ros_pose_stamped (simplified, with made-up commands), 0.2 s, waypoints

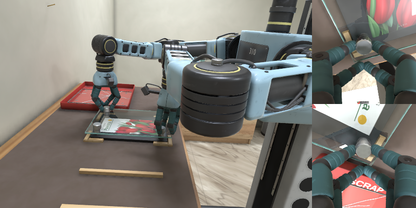R 573 -109 814, 0 0 -100, 90 43 0, 18, tips 18 -18 131, 19 17 131, -19 5 127, -19 -7 127. L 349 55 813, 1 0 -100, -34 -94 0, 18, tips 19 17 130, 19 -18 130, -19 -6 127, -19 6 127. Base. Camera 410 653 1118, -3 -94 -35, -100 1 7
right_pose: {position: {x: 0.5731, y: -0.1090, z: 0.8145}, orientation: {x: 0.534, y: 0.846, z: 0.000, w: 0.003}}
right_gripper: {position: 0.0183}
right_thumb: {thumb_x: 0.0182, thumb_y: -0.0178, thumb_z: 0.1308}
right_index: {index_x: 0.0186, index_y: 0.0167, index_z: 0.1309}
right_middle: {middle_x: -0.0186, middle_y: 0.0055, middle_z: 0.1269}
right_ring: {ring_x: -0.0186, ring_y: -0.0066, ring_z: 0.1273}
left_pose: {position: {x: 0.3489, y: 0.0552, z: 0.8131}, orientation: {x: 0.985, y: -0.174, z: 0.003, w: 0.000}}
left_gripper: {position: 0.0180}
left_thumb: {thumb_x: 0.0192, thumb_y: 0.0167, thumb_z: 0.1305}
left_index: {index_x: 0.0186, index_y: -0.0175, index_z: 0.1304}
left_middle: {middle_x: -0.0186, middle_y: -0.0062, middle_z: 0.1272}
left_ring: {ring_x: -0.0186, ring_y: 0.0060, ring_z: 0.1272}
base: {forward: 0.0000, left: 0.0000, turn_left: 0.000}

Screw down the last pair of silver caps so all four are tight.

right_pose: {position: {x: 0.5627, y: -0.1125, z: 0.8158}, orientation: {x: 0.763, y: 0.646, z: -0.001, w: 0.002}}
right_gripper: {position: 0.0033}
right_thumb: {thumb_x: 0.0182, thumb_y: -0.0088, thumb_z: 0.1278}
right_index: {index_x: 0.0186, index_y: 0.0027, index_z: 0.1249}
right_middle: {middle_x: -0.0186, middle_y: 0.0035, middle_z: 0.1259}
right_ring: {ring_x: -0.0186, ring_y: -0.0046, ring_z: 0.1263}
left_pose: {position: {x: 0.3555, y: 0.0646, z: 0.8136}, orientation: {x: 0.889, y: -0.458, z: 0.004, w: -0.003}}
left_gripper: {position: 0.0032}
left_thumb: {thumb_x: 0.0182, thumb_y: 0.0077, thumb_z: 0.1275}
left_index: {index_x: 0.0186, index_y: -0.0055, index_z: 0.1254}
left_middle: {middle_x: -0.0186, middle_y: -0.0042, middle_z: 0.1262}
left_ring: {ring_x: -0.0186, ring_y: 0.0040, ring_z: 0.1262}
base: {forward: 0.0000, left: -0.0001, turn_left: 0.000}
